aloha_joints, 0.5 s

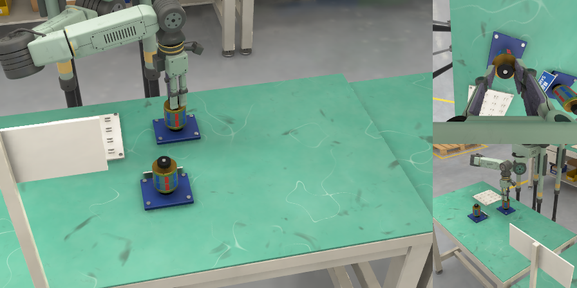R joints 40 99 -70 134 -69 97 -8, 508 157 120, 0 0 -100, 96 26 0, 38. Torso joints 619. Base. Camera 1780 -7 1088, -73 16 -67, 22 98 0
[0.693, 1.733, -1.227, 2.333, -1.212, 1.701, -0.144, 0.32, 0.619, 0.000, 0.000, 0.000]

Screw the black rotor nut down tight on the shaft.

[0.689, 1.723, -1.223, 2.332, -1.216, 1.712, -1.196, 0.32, 0.619, 0.000, 0.000, 0.000]
